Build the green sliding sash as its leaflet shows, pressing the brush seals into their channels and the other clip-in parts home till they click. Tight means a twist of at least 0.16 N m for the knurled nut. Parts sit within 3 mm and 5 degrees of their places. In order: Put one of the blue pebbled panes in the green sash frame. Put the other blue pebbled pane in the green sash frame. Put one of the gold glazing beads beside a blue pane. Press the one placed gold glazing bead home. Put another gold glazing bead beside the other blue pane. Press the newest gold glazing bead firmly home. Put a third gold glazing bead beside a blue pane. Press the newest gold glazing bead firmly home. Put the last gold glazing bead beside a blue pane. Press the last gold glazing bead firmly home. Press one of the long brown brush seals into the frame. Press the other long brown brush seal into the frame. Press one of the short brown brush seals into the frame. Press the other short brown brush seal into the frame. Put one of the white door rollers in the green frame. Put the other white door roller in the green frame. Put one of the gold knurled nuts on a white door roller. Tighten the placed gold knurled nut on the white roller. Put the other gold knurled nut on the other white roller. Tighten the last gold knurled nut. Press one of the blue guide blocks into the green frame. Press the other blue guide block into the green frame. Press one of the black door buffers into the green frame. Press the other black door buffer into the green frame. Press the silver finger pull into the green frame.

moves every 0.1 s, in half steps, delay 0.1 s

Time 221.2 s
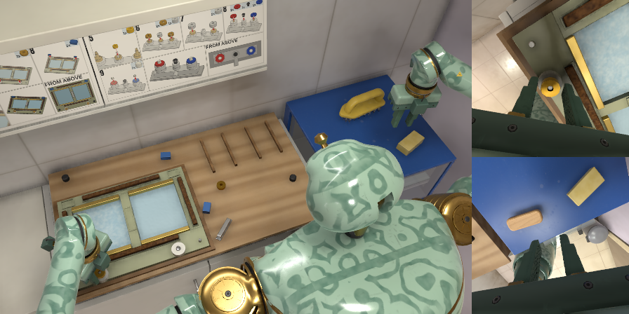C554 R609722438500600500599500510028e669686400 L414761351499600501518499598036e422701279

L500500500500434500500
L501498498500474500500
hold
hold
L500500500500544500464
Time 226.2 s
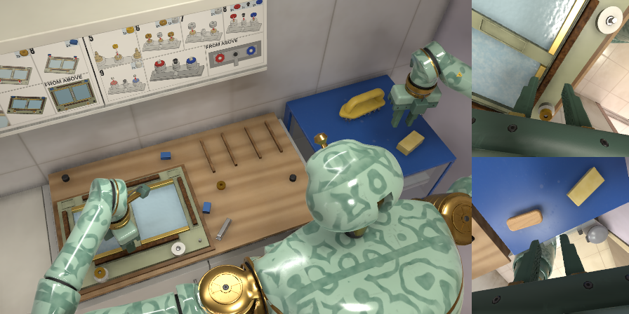C554 R609722438500600500599500510028e669686401 L435751371499600501570501428035e416699301

L582500577501422498500
L584498578502422501500
L585500577500422500500
L585498577501422498500
L584500576501422498500
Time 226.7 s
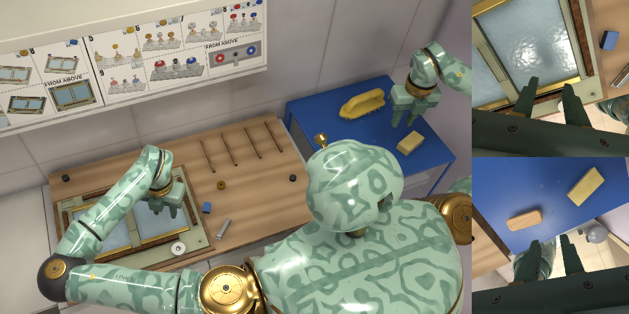C554 R609722438500600500599500510028e669686401 L457751392500600500600500491035e417702332

L582500577502422501500
L582500577502422501500
L585498577503422500500
L584502576501424498500
L579510572501428498500
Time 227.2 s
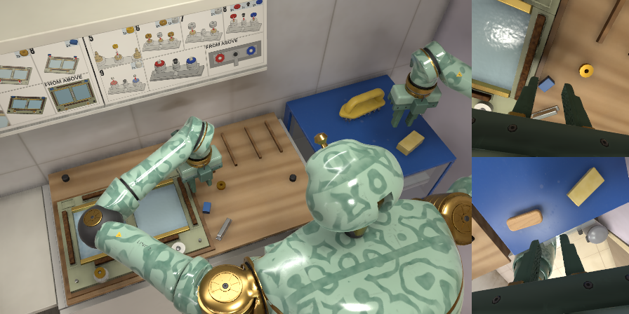C554 R609722438500600500599500510028e669686401 L479751413500600501582500558035e431707360

L557528551502446501500
L532544528502470501500
L510542510503488500500
L500530503501496498500
L498516499
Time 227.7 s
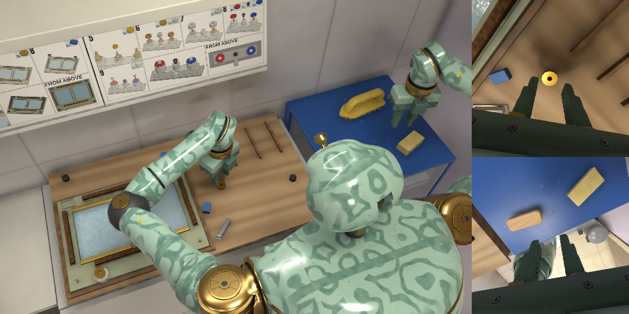C554 R609722438500600500599500510028e669686401 L487759420500600501563499578035e439714367

hold
hold
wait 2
L500504500
L501512498
L502524497
